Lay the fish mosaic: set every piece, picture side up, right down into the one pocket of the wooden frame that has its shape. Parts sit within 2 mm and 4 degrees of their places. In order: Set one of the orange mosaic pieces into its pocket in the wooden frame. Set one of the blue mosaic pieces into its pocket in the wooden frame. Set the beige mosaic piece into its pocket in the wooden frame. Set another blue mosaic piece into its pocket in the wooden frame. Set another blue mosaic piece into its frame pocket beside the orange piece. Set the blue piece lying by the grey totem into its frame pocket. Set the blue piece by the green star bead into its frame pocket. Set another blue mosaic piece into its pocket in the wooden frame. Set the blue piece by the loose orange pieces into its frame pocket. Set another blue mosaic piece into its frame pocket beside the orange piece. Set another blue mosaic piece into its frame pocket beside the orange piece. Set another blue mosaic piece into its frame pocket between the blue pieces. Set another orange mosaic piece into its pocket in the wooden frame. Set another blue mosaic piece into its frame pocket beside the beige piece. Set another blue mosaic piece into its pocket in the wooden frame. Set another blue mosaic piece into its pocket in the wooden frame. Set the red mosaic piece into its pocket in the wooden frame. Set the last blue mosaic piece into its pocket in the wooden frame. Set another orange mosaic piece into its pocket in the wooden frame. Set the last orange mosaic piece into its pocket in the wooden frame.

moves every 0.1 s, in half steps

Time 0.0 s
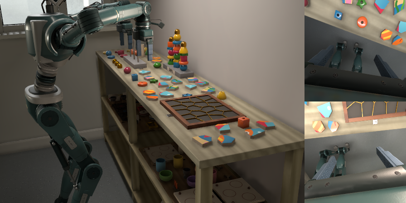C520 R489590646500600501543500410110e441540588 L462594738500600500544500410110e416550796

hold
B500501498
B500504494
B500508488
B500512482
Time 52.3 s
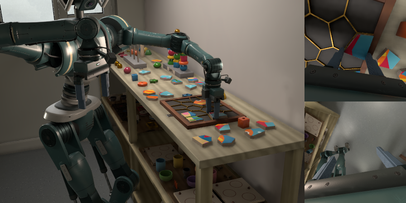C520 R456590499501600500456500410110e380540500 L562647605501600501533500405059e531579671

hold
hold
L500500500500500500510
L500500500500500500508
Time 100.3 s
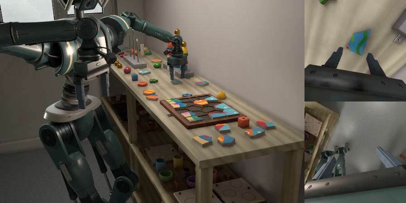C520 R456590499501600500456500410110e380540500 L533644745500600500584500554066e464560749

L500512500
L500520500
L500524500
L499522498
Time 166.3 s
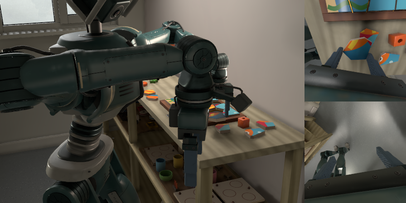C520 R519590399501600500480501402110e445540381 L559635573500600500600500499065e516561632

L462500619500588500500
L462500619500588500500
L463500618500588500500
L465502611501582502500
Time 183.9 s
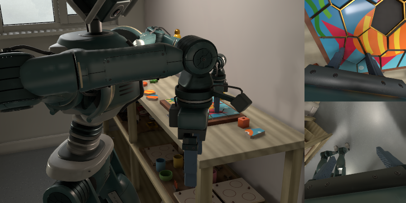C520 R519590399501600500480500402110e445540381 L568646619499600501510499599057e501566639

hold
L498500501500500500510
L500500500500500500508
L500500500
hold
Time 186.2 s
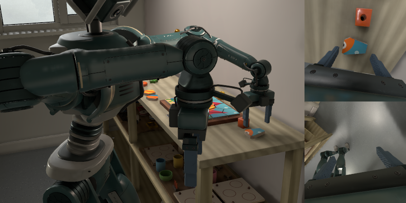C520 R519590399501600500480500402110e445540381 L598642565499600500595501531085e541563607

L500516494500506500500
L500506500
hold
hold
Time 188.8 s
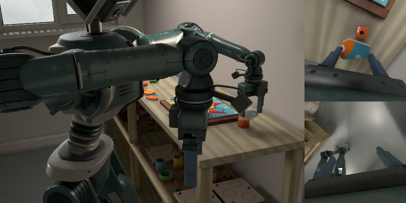C520 R519590399501600500480501402110e445540381 L592634576500600500588500548075e535560615

L445496617501454502500
L445500617501454502500
L445500617500454500500
L445500617500454500500
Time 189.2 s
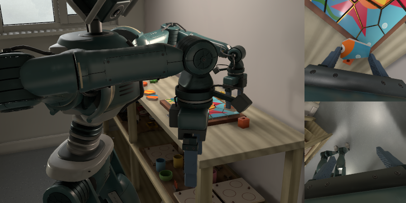C520 R519590399501600500480501402110e445540381 L581633601499600500567500574075e518562631

L445500617501454502500
L446500616501456502500
L446498616503456500500
L446498616502454499500
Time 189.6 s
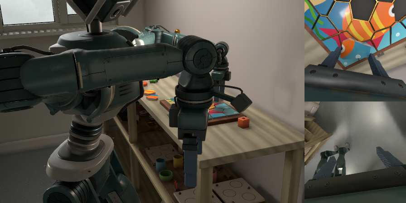C520 R519590399501600500480501402110e445540381 L570633625499600501540500592075e500565640

L445500617500454500500
L445500617501454502500
L446500616501454502500e444520508
L450500608502456499500e454520505
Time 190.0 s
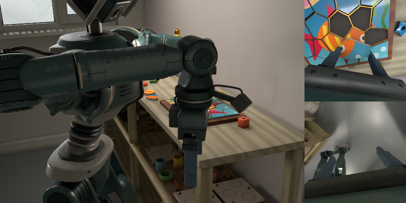C520 R519590399501600500480501402110e445540381 L558634650499600500507500600075e486569643

L454504597500460500500e463516503
L467518572500468500500
L478534548501474502500
L490536522503482500500
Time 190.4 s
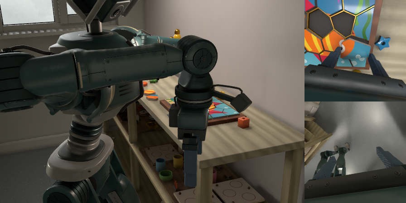C520 R519590399501600500480500402110e445540381 L552638663498600500485499599075e481571643

L496530508502490499500
L500518500500496500500
hold
hold
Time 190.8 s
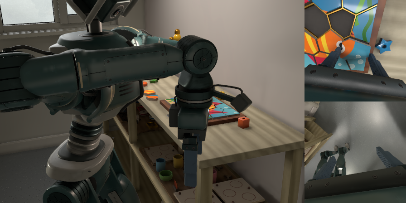C520 R519590399501600500480500402110e445540381 L552641663499600501482499598075e482570643

hold
L500504500
L500510500
L500514500
L500516500
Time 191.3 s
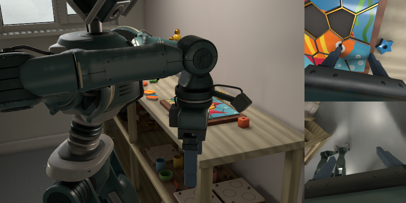C520 R519590399501600500480500402110e445540381 L552643664499600501482499598075e482570643

L500514500
L500510500
hold
hold
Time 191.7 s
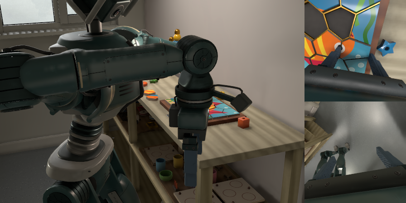C520 R519590399501600500480500402110e445540381 L552646664499600501482499598075e483570643

L500500500
hold
L500500500500500500510
L500500500500500500508
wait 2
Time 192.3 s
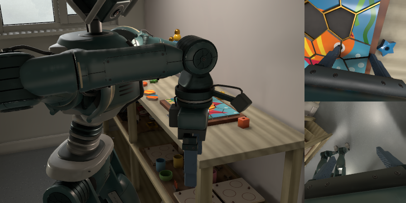C520 R519590399501600500480500402110e445540381 L552646664499600500482499598083e483570643

hold
hold
L500484500500502500500
L497468503500510500500
L480448507500530500500
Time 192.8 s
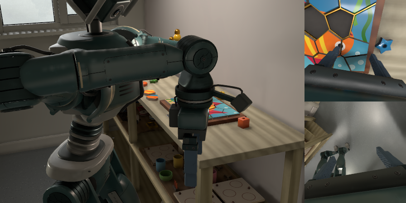C520 R519590399501600500480500402110e445540381 L551641664499600501487499599083e482570643

L458440512500552500500
L423454523500570500500e422522498
L397476533500582500500e407526492
L382494537498586501500e398522484
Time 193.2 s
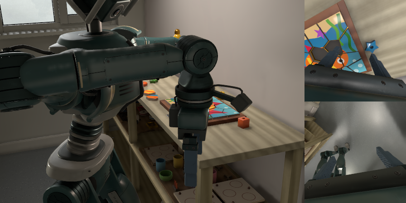C520 R519590399501600500480500402110e445540381 L534633669500600501538499593083e467574643

L378500538500588503500e405512481
L378500538500588503500e408506475
L380502538500588500500e417502473
L388510535498584501500e426498471
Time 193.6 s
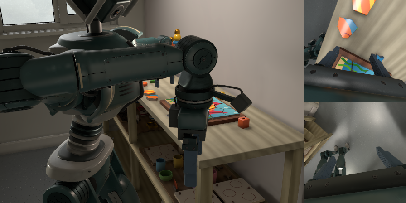C520 R519590399501600500480500402110e445540381 L509633677500600501585500553083e448576638

L402520530498578501500e440498472
L428534524498564501500e462506480
L455546515500552500500
L480544507500536500500
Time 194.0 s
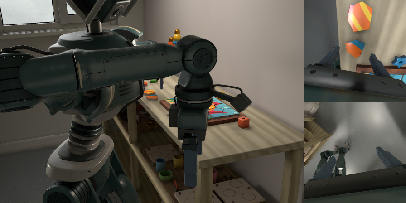C520 R519590399501600500480500402110e445540381 L496641681500600500599500512083e439577634

L491532502500522500500
L498518501500510500500
hold
hold
hold
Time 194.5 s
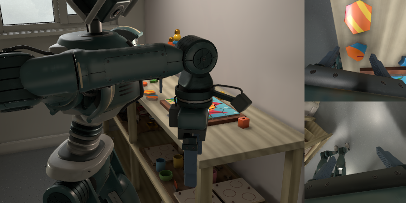C520 R519590399501600500480500402110e445540381 L495644681500600500600500506083e439577634

L500506500500500500488
L500512500
L501520502
L501522502
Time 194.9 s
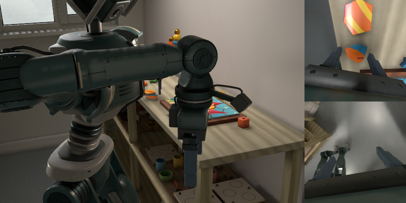C520 R519590399501600500480500402110e445540381 L495647682500600500600500506071e439578634

L500518500
L500512500
L500506500
Le503508500
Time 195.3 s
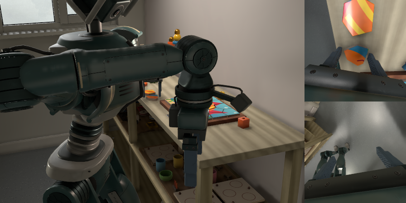C520 R519590399501600500480500402110e445540381 L495649682500600500600500506071e440579634

hold
hold
L500500500501500502486
hold
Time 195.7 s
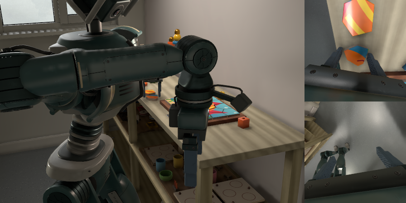C520 R519590399501600500480500402110e445540381 L495649682499600500600501506063e440580634

hold
hold
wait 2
L500484500499498498500
L503464497499492498500
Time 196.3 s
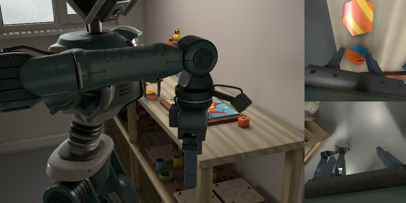C520 R519590399501600500480500402110e445540381 L495648682499600500600501506060e440579634

L517442486500468500500
L534432472500440500500e504490505
L564448449500420500500e514502507
L585474430500410500500e530506514
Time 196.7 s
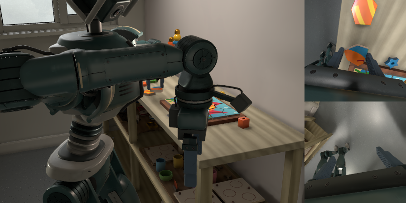C520 R519590399501600500480500402110e445540381 L502636676499600500591500542060e440577635

L599494422500404500500e547504521
L600500420502402499500e555508522
L597502420502406499500e561506522
L593500424500410497500e565500521
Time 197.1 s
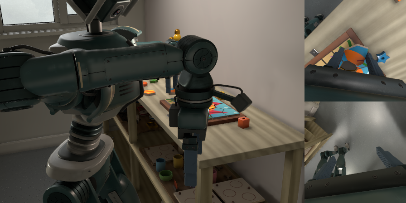C520 R519590399501600500480500402110e445540381 L523636659499600501544499590060e451578639

L579508436499420498500e562498518
L564516449499432498500e556498513
L541524468500450500500e538500507
L520526483500468500500
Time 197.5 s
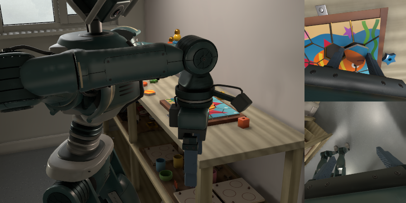C520 R519589399501600500480500402110e445540381 L536639648499600501498499600060e463578642

L508518494500484500500
hold
L500500500
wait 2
L500502500
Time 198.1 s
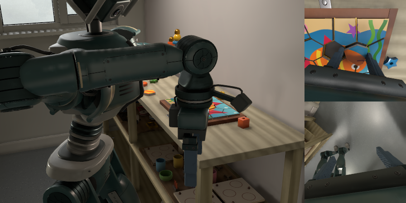C520 R519590399501600500480500402110e445540381 L537641647499600501490499600060e464577642

L500508500
L500514500
L500518500
L500516500499500498500
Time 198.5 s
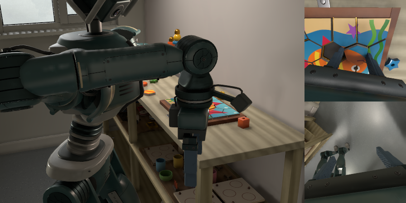C520 R519590399501600500480500402110e445540381 L537644647499600501491499600060e464577642

L500510500
L500506500
L500502500
hold
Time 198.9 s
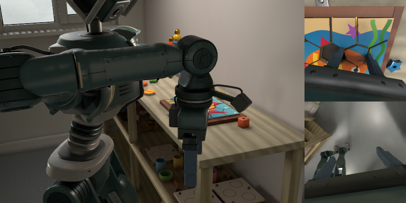C520 R519590399501600500480500402110e445540381 L537646647499600500491500600060e464577642

hold
L500500500500500500510
L500500500500500500508
hold
hold
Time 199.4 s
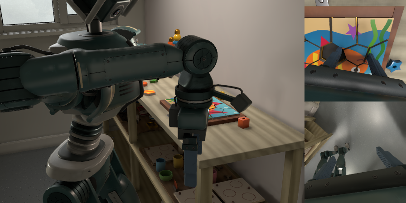C520 R519590399501600500480500402110e445540381 L537646647499600500491499600070e464577642

hold
hold
hold
hold
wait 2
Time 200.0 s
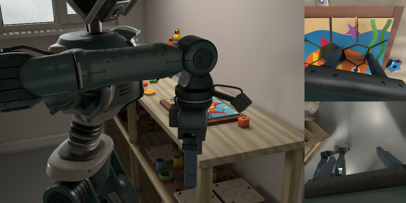C520 R519590399501600500480500402110e445540381 L537646647499600500491499600068e464577642

L498484501500500500512
L494468505
L476462528502504499500e471510493
L453466553500506500500e457512489
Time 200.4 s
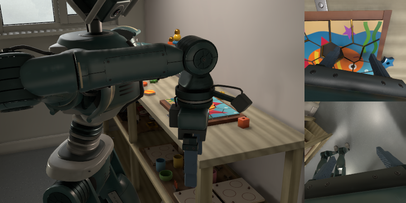C520 R519590399501600500480501402110e445540381 L534640651500600501492499600080e462578642

L433478578500508500500e446512486
L419490593500510500500e449504486
L414498599500510500500e454502486
L412500601501510502500e464498489
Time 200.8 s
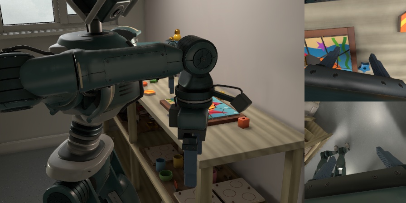C520 R519590399501600500480501402110e445540381 L518637670500600500499500600080e451579639

L412500601501510502500e474498491
L414500599501510502500e485498494
L417502594500510500500
L426504586500510500500
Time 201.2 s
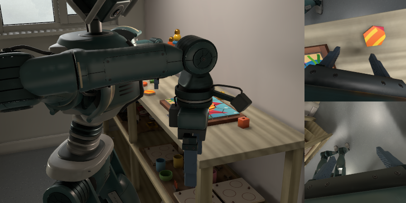C520 R519590399501600500480500402110e445540381 L500638690500600500506500600080e447579637

L439514573501508502500
L457522555501506502500
L473528533501504502500
L489526515
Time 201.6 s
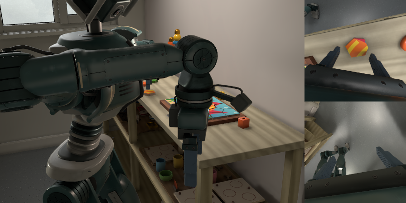C520 R519590399501600500480501402110e445540381 L491642700499600500510500600080e450578639

L497518505502502499500
Le499508498
hold
hold
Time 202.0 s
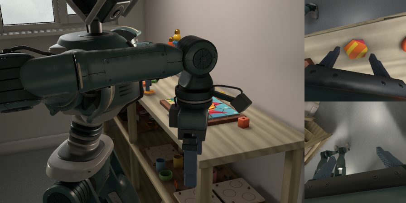C520 R519590399501600500480500402110e445540381 L491644701500600500510500599080e450579639

hold
hold
L500506500
L500514500500502500500
L501522502
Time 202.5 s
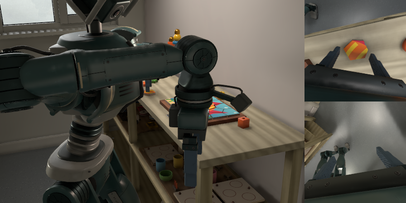C520 R519590399501600500480500402110e445540381 L491646701500600500511500599080e450580639

L501524502
L500520500
L500514500
hold
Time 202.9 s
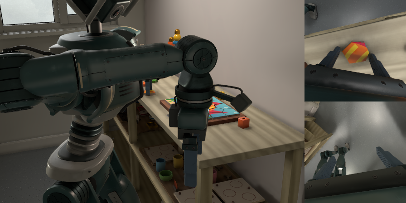C520 R519590399501600500480500402110e445540381 L491649701500600500511500599080e451581639

L500502500
hold
hold
L500500500500500500486
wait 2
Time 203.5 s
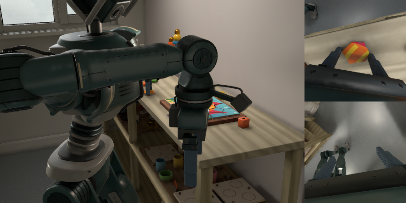C520 R519590399501600500480500402110e445540381 L491649701500600500511500599070e451581639

hold
hold
hold
L500484500
L502466499500498500500e493492498
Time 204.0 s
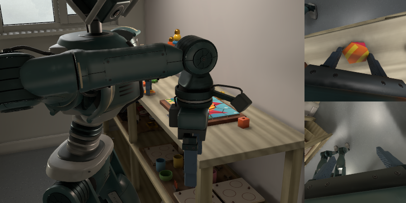C520 R519590399501600500480500402110e445540381 L491648701500600500511500599069e451581639

L508444491500492500500e486486496
L519430476500486500500e481480496
L543440445500480500500e476484494
L565462419500476500500e478492493
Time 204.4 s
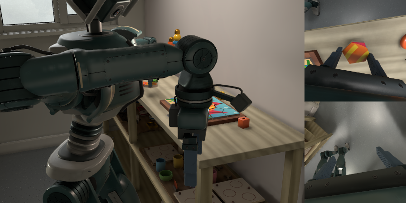C520 R519589399501600500480500402110e445540381 L496636695500600501502499600069e448578638

L576484404500474500500e488502495
L579496402500474500500e503508500
L581500400500474500500e514508504
L579502399498476501500e522506507
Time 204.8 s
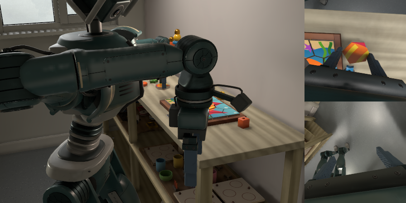C520 R519589399501600500480500402110e445540381 L511634675499600502483498599069e447578637

L581500397497476500500e533504511
L579502399499476498500e540502513
L581500400499476498500e550498515
L579500402500474500500e558496516
